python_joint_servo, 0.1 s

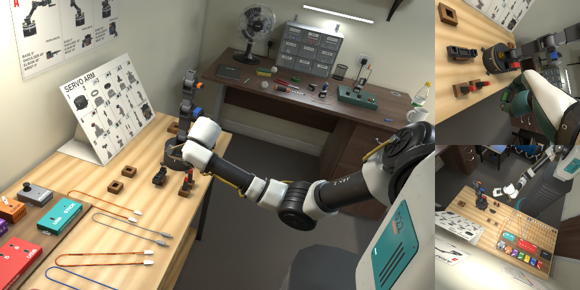R joints 20 24 83 -19 -90 36, 446 -513 121, -32 -25 -91, 61 -79 0, 9, tips 15 30 124, 15 65 125, 7 44 66, -10 42 59, -22 41 54. Torso joints 351. Base. Camera 263 328 758, 15 -82 -55, -94 -29 17
arm.servo_j([0.355, 0.413, 1.445, -0.333, -1.577, 0.634])
arm.gripper.move(0.009)
arm.move_thumb(0.015, 0.030, 0.124)
arm.move_index(0.015, 0.065, 0.125)
arm.move_middle(0.007, 0.044, 0.066)
arm.move_ring(-0.010, 0.042, 0.059)
arm.move_little(-0.022, 0.041, 0.054)
torso.move(0.351)
base.move(0.000, 0.000, 0.000)

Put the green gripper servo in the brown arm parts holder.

arm.servo_j([0.415, 0.279, 1.362, -0.464, -1.509, 0.591])
arm.gripper.move(0.000)
arm.move_thumb(0.016, 0.035, 0.123)
arm.move_index(0.016, 0.060, 0.124)
arm.move_middle(0.007, 0.044, 0.067)
arm.move_ring(-0.010, 0.041, 0.059)
arm.move_little(-0.021, 0.041, 0.054)
